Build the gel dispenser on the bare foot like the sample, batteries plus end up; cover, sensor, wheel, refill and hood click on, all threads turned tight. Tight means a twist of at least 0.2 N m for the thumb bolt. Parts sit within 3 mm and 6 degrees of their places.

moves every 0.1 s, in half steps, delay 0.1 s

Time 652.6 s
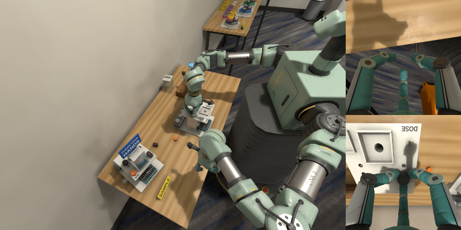C553 R515679390500600500418500442022t500482645i516510646m483510646e543637452 L525686315500600500509500600034t500525647i522488647m478487647e559624253

R501498502501368502500t500497500i503500500m498501500
R503498501500354500500
R503496501500350500500t500499500m499501500
R503498501500348500500t500499500i502501500m499501500
R501498502500348500500t500498501i502501500m498501500
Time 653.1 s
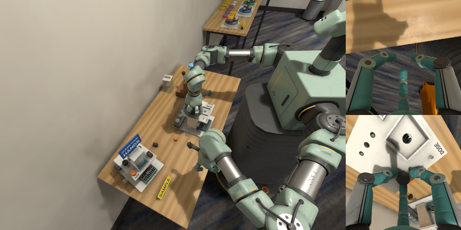C553 R515679390500600500489500401028t500478646i519512647m481511646e543630454 L525686315500600500509500600034t500525647i522488647m478487647e559624253

R502498504500348500500i502501500e500464504
R502496504500348500500t500498501
R503496501500348500500i501500500
R503496501500346500500
R503498501500346500500
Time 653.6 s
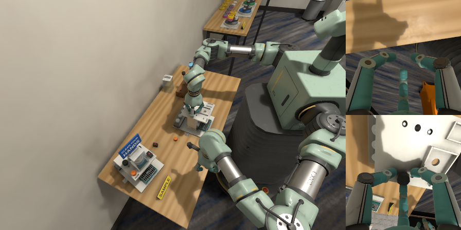C553 R515679390500600500582500442033t500476647i521513647m479512646e543622455 L525686315500600500509500600034t500525647i522488647m478487647e559624253

R503498501500348500500e501472497
R503498501500348500500
R504498503500348500500
R501496502500348500500
R502496504500348500500
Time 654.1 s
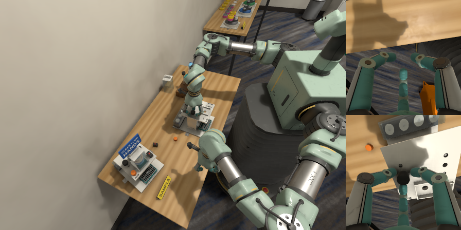C553 R515679390500600500590500544033t500476647i521512647m479512646e543615454 L525686315500600500509500600034t500525647i522488647m478487647e559624253

R503496501500348500500
R504498503500346500500
R503498501500346500500
R502498504500348500500
R501496502500348500500e502484495
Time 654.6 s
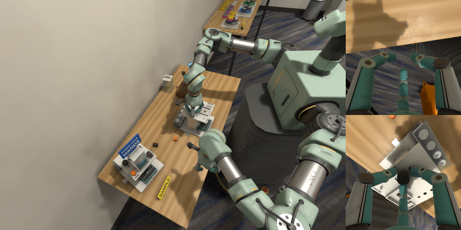C553 R515679390500600500504500600033t500476647i521512647m479512646e543609453 L525686315500600500509500600034t500525647i522488647m478487647e559624253

R503496501500348500500
R503498501500348500500
R503498501500348500500
R504498503500346500500
R504498503500346500500
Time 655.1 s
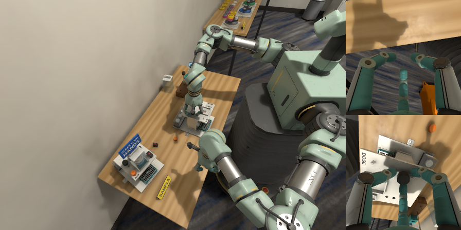C553 R515679390499600500415499552033t500476647i521512647m479512646e544605452 L525686315500600500509500600034t500525647i522488647m478487647e559624253

R502496504500354500500t500504500i496498500m503498500
R503498501500396500500t500505500i496497500m504498500
R501498502500440500500t500505500i496497500m504498500
Rt500505500i495497500m504498500
Rt500505500i495497500m504498500
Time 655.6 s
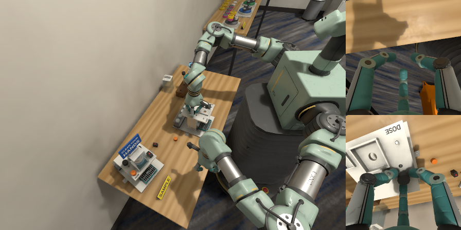C553 R515679390500600500405500469026t500480647i518510647m482510647e545602452 L525686315500600500509500600034t500525647i522488647m478487647e559624253

Rt500504498i495497497m505497498
Rt500512494i485491491m515492492
Rt500519489i476486483m524487484
R503496501500508500500t500521488i474484482m526486482
R503496501500548500500t500520489m525486484
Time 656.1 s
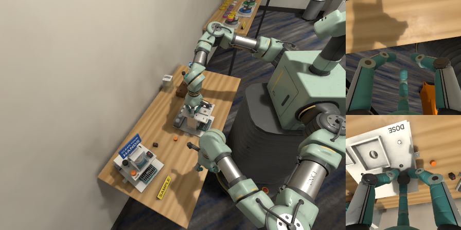C553 R515679390500600500406500466021t500482646i516510646m484509646e545602452 L525686315500600500509500600034t500525647i522488647m478487647e559624253

R503496501500594500500t500517491i478486486m521488487
R503496501500628500500t500513493i482489489m517490490
R503496501500644500500e496524505
R503496501500650500500t500514493i481490489
R503496501498652501500t500515493i480489489m518490490
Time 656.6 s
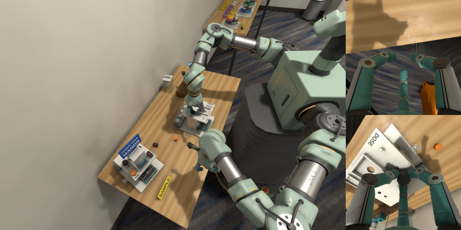C553 R515679390500600500403500525021t500482646i517509646m484509646e544604452 L525686315500600500509500600034t500525647i522488647m478487647e559624253

R503496501498652501500t500517491i478488486m520488487
R504496503500652500500t500519490i475487484m523487485
R502496504500652500500t500520489i474486483m524486484
R502496504500654500500
R502496504500654500500
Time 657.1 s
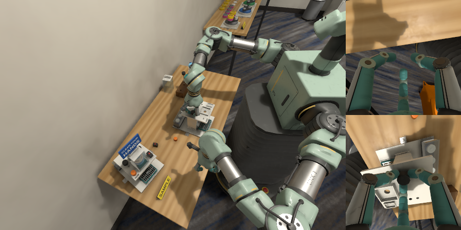C553 R515679390500600500475500597020t500482646i516509646m484509646e544608453 L525686315500600500509500600034t500525647i522488647m478487647e559624253

R502496504500654500500e496530500
R504496503500652500500
R504496503500652500500
R504496503500652500500
R504496503500652500500
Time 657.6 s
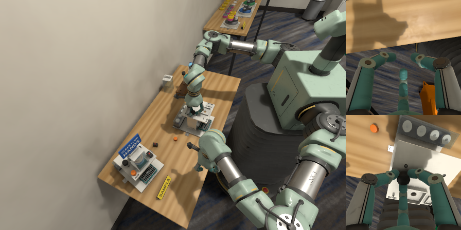C553 R515679390500600500573500569020t500482646i516509646m484509646e543614454 L525686315500600500509500600034t500525647i522488647m478487647e559624253

R504496503500652500500e496536497
R504496503500652500500
R504496503500654500500
R504496503500654500500
R504496503500652500500
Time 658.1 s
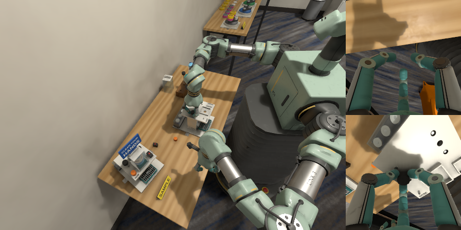C553 R515679390500600500595500470020t500482646i516509646m484509646e543620455 L525686315500600500509500600034t500525647i522488647m478487647e559624253

R504496503500652500500
R504496503500652500500e499542494
R504496503500652500500
R504496503500652500500
R503496501500652500500
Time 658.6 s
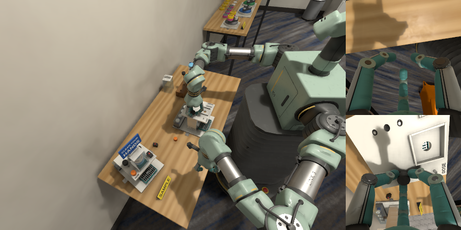C553 R515679390500600500519500402020t500482646i516509646m484509646e543628454 L525686315500600500509500600034t500525647i522488647m478487647e559624253

R503496501500652500500
R503496501500644500500
R504496503500606500500
Rt500517491i478487486m521488487
Rt500514494i482489490m517491491
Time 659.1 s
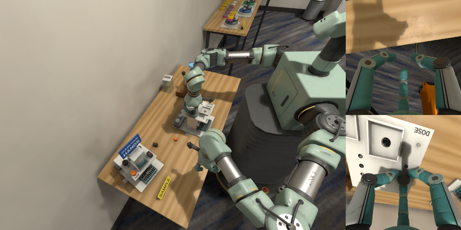C553 R515679390500600500428500431020t500482646i516509646m484509646e543635453 L525686315500600500509500600034t500525647i522488647m478487647e559624253

hold
Ri481489489
R503496501m517490490
R503496501500498500500t500507497i490494495m509495496
R503496501500492500500t500499500i500499500m500499500
R503496501500464500500t500498500i501501500m499501500e500500496
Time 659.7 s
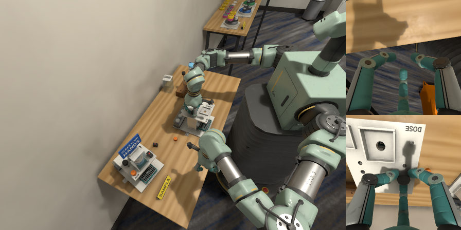C553 R515679390500600500421500438021t500482646i517509646m484510646e543636452 L525686315500600500509500600034t500525647i522488647m478487647e559624253

R503498501500420500500t500497500i502501500m498501500
R503498501500382500500t500497500i503501500m497502500
R504498503500360500500t500497500i503501500
R504498503498352501500
R502496504498350501500t500498500i502501500m499501500
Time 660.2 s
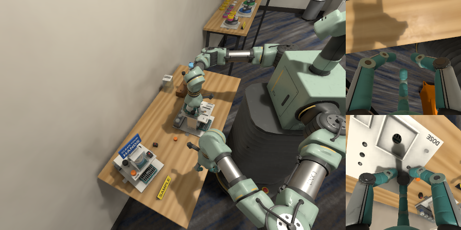C553 R515679390500600500465501406029t500478647i520511647m480511646e543633453 L525686315500600500509500600034t500525647i522488647m478487647e559624253

R501496502500348500500i501501500m499501500
R501496502500348500500m499501500
R503498501500348500500t500499500
R503498501500348500500
R504498503500348500500
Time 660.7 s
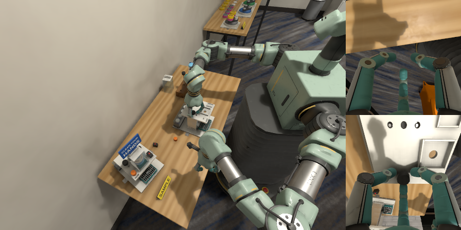C553 R515679390500600500565500424033t500476647i522512647m479512647e543624454 L525686315500600500509500600034t500525647i522488647m478487647e559624253

R504496503500348500500
R503496501500348500500
R503496501500348500500e502476499
R503498501500346500500
R502498504500346500500
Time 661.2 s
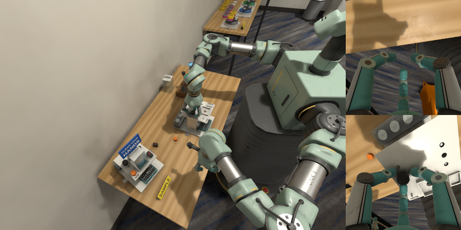C553 R515679390500600500598500520034t500475647i522512647m479512647e543616454 L525686315500600500509500600034t500525647i522488647m478487647e559624253

R501498502500346500500
R503498501500348500500
R503496501500348500500
R504496503500348500500
R502498504500348500500
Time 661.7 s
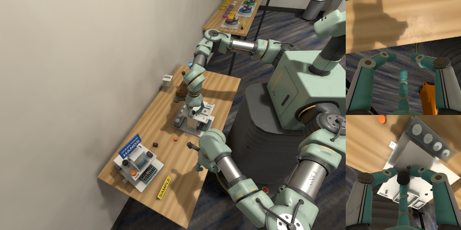C553 R515679389500600500529500596033t500475647i522512647m479512647e543610453 L525686315500600500509500600034t500525647i522488647m478487647e559624253

R502498504500348500500
R501498502500348500500
R503498501500348500500
R503496501500348500500
R503496501500346500500
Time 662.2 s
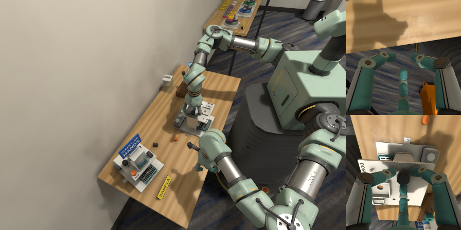C553 R515679390499600500430499572033t500475647i522512647m479512647e544605453 L525686315500600500509500600034t500525647i522488647m478487647e559624253

R503496501500346500500
R504498503500346500500
R503498501500372500500t500505500i495497500m504497500
R504498503500418500500
Rt500505500i495497500m504497500
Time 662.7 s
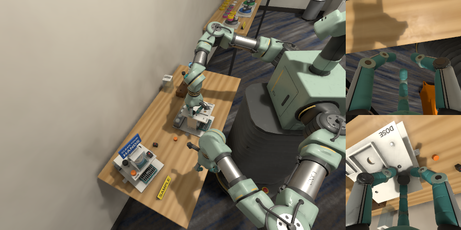C553 R515679390500600500403500476032t500476647i521512647m479512647e545602452 L525686315500600500509500600034t500525647i522488647m478487647e559624253

Rt500505500i495497500m504498500
Rt500505500i499500500m501500500
Rt500504498i494497497m506497497
R501498502t500511494i484490490m516491491
Rt500518490i475485483m525486484
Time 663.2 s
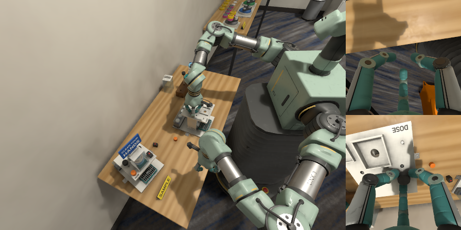C553 R516679390500600500409500459023t500482647i517510647m482510647e545601452 L525686315500600500509500600034t500525647i522488647m478487647e559624253

R501498502500526500500t500520489i473484481m527485482e496512497
R503496501500570500500i473485482m526486483
R503496501500612500500
R503496501500638500500m525486484
R503496501500648500500
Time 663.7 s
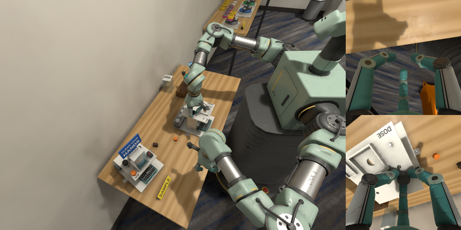C553 R515679390500600500400500498020t500482646i516509646m484509646e544603452 L525686315500600500509500600034t500525647i522488647m478487647e559624253

R501496502500652500500
R502496504500652500500
R502496504500652500500e496526505
R502496504501652502500
R502496504501654502500
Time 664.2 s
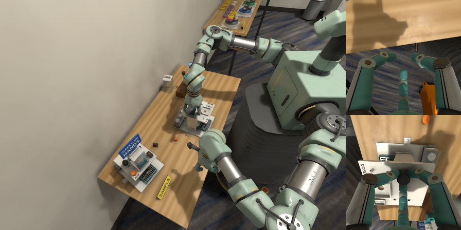C553 R515679390500600500449500586020t500482646i517509646m484509646e544606453 L525686315500600500509500600034t500525647i522488647m478487647e559624253

R504496503501654502500
R504496503498654501500
R502496504498652501500
R504496503498652501500
R504496503500652500500e496538500
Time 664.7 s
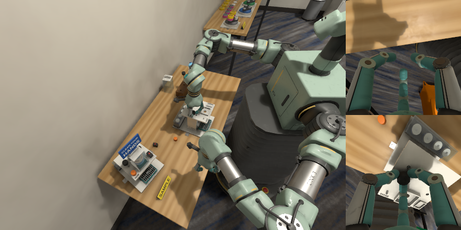C553 R515679389500600500551500586020t500482646i516509646m484509646e543611454 L525686315500600500509500600034t500525647i522488647m478487647e559624253

R504496503500652500500
R504496503500652500500
R504496503500652500500
R504496503500652500500
R504496503500654500500
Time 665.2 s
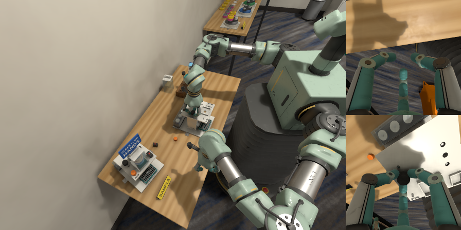C553 R515679390500600500600500498020t500482646i516509646m484509646e543618455 L525686315500600500509500600034t500525647i522488647m478487647e559624253

R504496503500654500500
R504496503500652500500
R504496503500652500500
R504496503500652500500
R504496503500652500500
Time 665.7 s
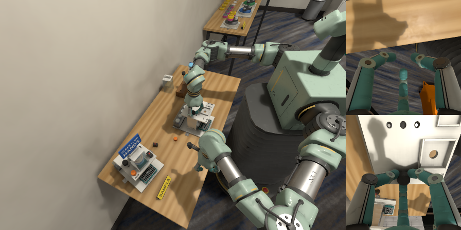C553 R515679390500600500546500411020t500482646i516509646m484509646e543625455 L525686315500600500509500600034t500525647i522488647m478487647e559624253

R503496501498652501500
R503496501498652501500e501550488
R503496501500652500500
R503496501500628500500
R503496501500582500500
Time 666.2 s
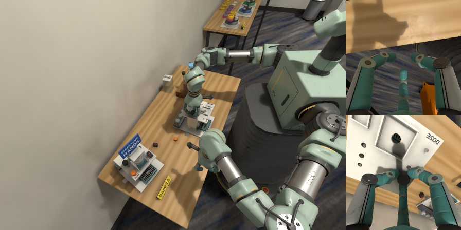C553 R515679390500600500445500417020t500482646i516509646m484509646e543633453 L525686315500600500509500600034t500525647i522488647m478487647e559624253

hold
Ri473487483
hold
hold
R503496501500494500500t500515492i479489488m519489489
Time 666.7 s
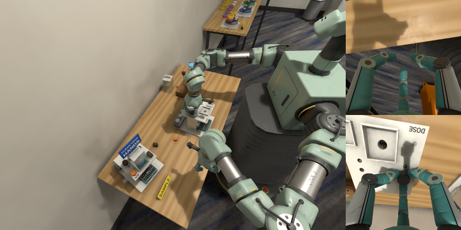C553 R515679390500600500426500433020t500482646i516509646m484509646e543636452 L525686315500600500509500600034t500525647i522488647m478487647e559624253

R503496501500482500500t500505498i492496497m507496497
R503496501500444500500t500499500i501500500m500501500
R504498503500404500500t500498500i502501500m499501500
R504498503500372500500t500497500i503501500m498502500
R502498504500358500500t500497500i504502500m498502500
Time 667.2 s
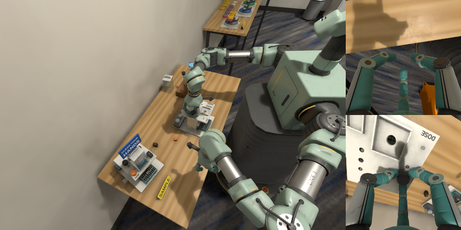C553 R515679390500600500452500412025t500480646i518510647m481509647e543634453 L525686315500600500509500600034t500525647i522488647m478487647e559624253

R501498502500354500500
R501496502500354500500m498502500
R504496503500354500500t500498500
R504498503500352500500
R504498503500352500500
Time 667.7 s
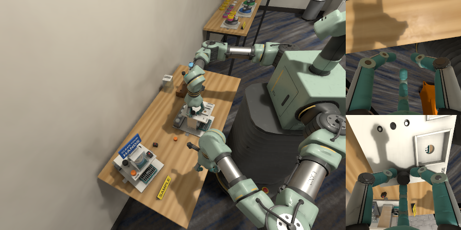C553 R515679390500600500550500413032t500476646i521512647m479512647e543625454 L525686315500600500509500600034t500525647i522488647m478487647e559624253

R503498501500352500500t500499500
R503496501500352500500e500472496
R503496501500352500500
R503498501500352500500
R501496502500352500500
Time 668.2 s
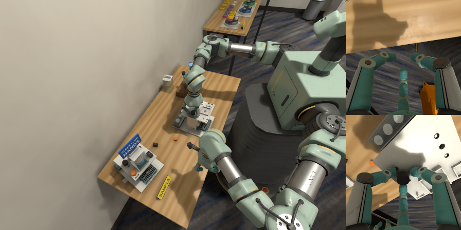C553 R515679390500600500600500499033t500475646i521512647m479512647e543618454 L525686315500600500509500600034t500525647i522488647m478487647e559624253

R501496502500352500500
R502498504500352500500
R504498503500352500500
R504498503500352500500
R503496501500352500500
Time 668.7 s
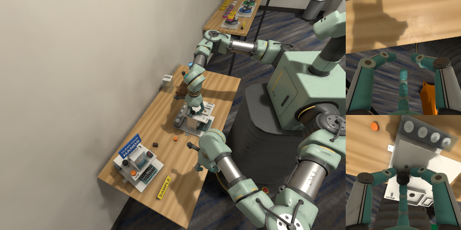C553 R515679390500600500552500586033t500475646i521512647m479512647e543612454 L525686315500600500509500600034t500525647i522488647m478487647e559624253

R503498501500352500500
R501498502500352500500
R501498502500360500500t500504500i496498500m503498500
R502498504500398500500t500505500m504498500
Ri495498500m504498500
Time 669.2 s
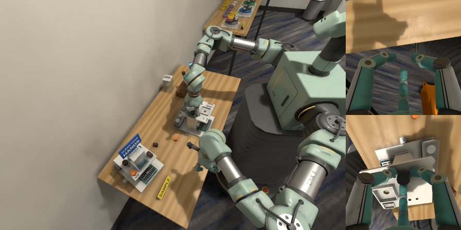C553 R515679390500600500455500589030t500477647i520511647m480511647e544607453 L525686315500600500509500600034t500525647i522488647m478487647e559624253

Rt500505500i495497500m504498500
Rt500501500i495497500m504498500
R503498501500498500500i499499500m501500500
Rt500508496i489493494m510494495
Rt500517492i480488487m520489488
R503498501500508500500t500522488i473484481m526485482
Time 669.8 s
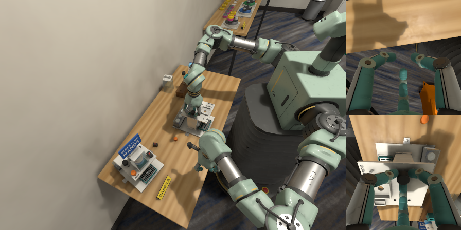C553 R515679390500600500441500581022t500480646i516510647m484509647e544606453 L525686315500600500509500600034t500525647i522488647m478487647e559624253

R504496503500548500500t500521489
R504496503500596500500t500515493i481488488m518489489e496524505
R504496503498634501500t500514494i482489489m517489490
R504496503498650501500
R503496501500656500500t500514493
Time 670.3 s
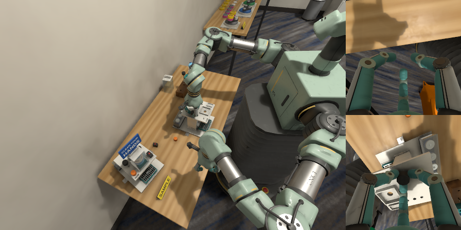C553 R515679390500600500489500599021t500481646i516509646m484509646e544608453 L525686315500600500509500600034t500525647i522488647m478487647e559624253

R503496501500656500500t500517492i479488487m520488488
R503496501500658500500t500519491i477486485m522487486
R503496501500658500500t500521489i474485482m524485483
R503496501500658500500
R504496503500658500500t500520489
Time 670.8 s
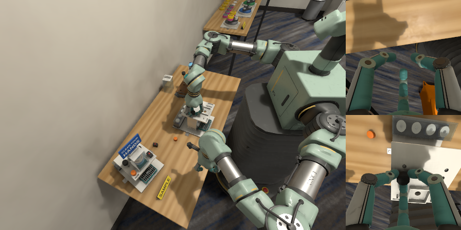C553 R515680390500600500583500556020t500482646i515509646m485509646e543614454 L525686315500600500509500600034t500525647i522488647m478487647e559624253

R504496503500658500500
R504496503500658500500
R504496503500658500500e497544499
R502496504500658500500t500518491i478486485m521487486
R504496503500658500500t500515493i481488488m518488489
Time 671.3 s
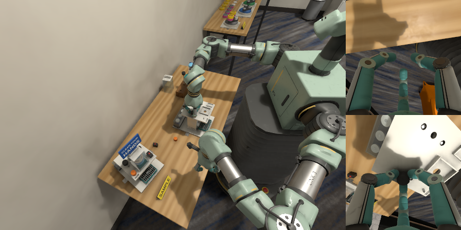C553 R515680390500600500587500451020t500482646i515509646m484509646e543620455 L525686315500600500509500600034t500525647i522488647m478487647e559623253

R504496503500654500500
R504496503500626500500t500517492i478487486m521486487
R504496503500596500500t500519490i476486484m523485485
R504496503500572500500t500520489i474486482m524484483
R504496503500562500500
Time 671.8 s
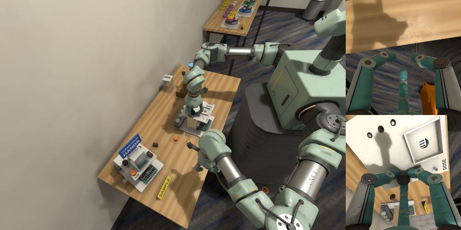C553 R515680390500600500515500401020t500482646i516508646m485510646e543628454 L525686315500600500509500600034t500525647i522488647m478487647e559623253

R504496503500558500500m522482483
R505496502500556500500
R505496502500556500500i471489482m520481484
R505496502500554500500
R505496502500540500500i470492482m519478484
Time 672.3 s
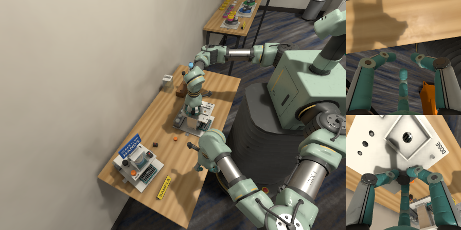C553 R515680390500600500475500403020t500482646i518506646m487513646e543631454 L525686315500600500509500600034t500525647i522488647m478487647e559623253

hold
Ri469493482m518476484
hold
Ri469494482m517475484
hold
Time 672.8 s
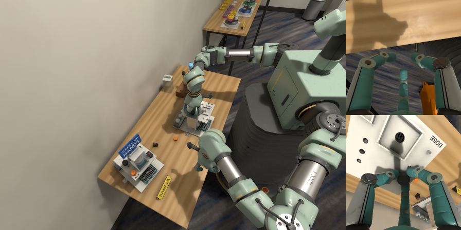C553 R515680390500600500462500407020t500482646i518506646m487513646e543632454 L525686315500600500509500600034t500525647i522488647m478487647e559623253

R504496503500494500500t500510496i484495493m511488493
R504496503500486500500t500501500i500499500m501500500
R504496503500482500500t500499500i501501500m499501500
Rt500497500i502501500m498501500
R503486501t500496499i503502499m497501499
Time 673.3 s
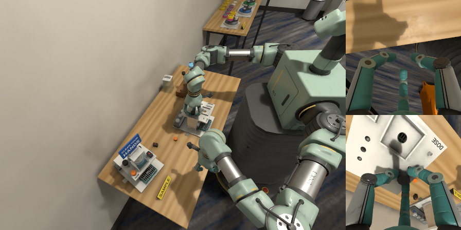C553 R515679390500600500468500405024t500481646i519507647m485514646e543631454 L525686315500600500509500600034t500525647i522488647m478487647e559623253

R503464501500496500500
R501438511500486500500t500496500i504503500m495501500
R498412530500468500500t500496501i503504501m495500501
R495412559500444500500i502504501m495499501
R493434587500424500500
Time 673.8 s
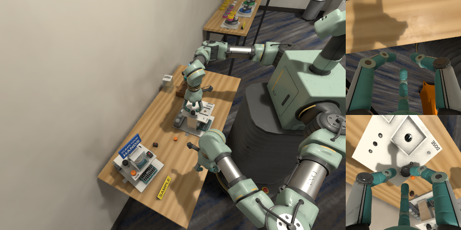C553 R515670392500600500480500402034t500475646i523510647m480515646e543625455 L525686315500600500509500600034t500525647i522488647m478487647e559623253

R490462607500410500500t500499500i500502500m497499500
R488480616500402500500t500499500i500502500
R487486619500400500500
R488488621500400500500
R490488620500400500500
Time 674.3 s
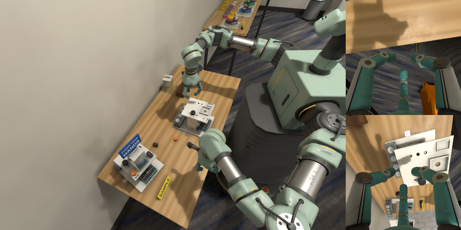C553 R512663414500600500542500409038t500473646i523513647m477514646e550613470 L525686315500600500509500600034t500525647i522488647m478487647e559623253

R488488621500398500500e550478571
R488490621500398500500e548482563
R488490621500398500500
R487490619500398500500
R487488619501398502500
